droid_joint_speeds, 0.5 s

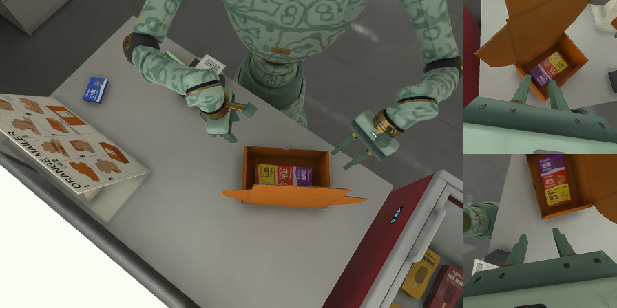R joints 55 27 -44 108 119 -133 17, 444 -97 181, -2 32 -95, 100 7 0, 51. L joints 31 41 -20 122 91 -101 31, 478 188 187, 42 -46 -78, -69 -72 5, 36. Torso joints 356. Base. Camera 773 -54 970, -31 -4 -95, -17 99 1

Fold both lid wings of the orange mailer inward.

[-0.01, 0.01, 0.02, 0.00, 0.00, 0.00, -0.02, 0.62, 0.02, -0.01, -0.03, 0.00, -0.01, -0.02, 0.03, 0.67, 0.000, 0.006, -0.027, -0.013]
